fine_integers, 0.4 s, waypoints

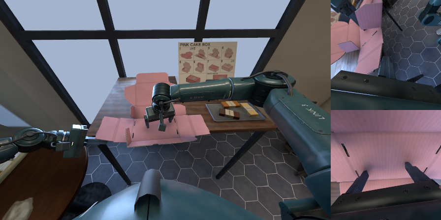R 472 -17 857, 27 6 -96, -22 98 0, 103. L 401 227 843, 27 -76 -60, -57 37 -73, 0. Base. Head -6 42. Camera 110 -8 1262, 74 -8 -67, -11 -99 0
47215,-1654,85690,-3120,28459,473,10307,40121,22711,84349,10425,-25732,13975,0,0,0,0,-1060,7322

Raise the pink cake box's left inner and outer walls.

46935,-1750,84287,-3188,28679,697,10364,41428,20140,90428,10308,-25996,13862,24,4,7,2,-1060,7317
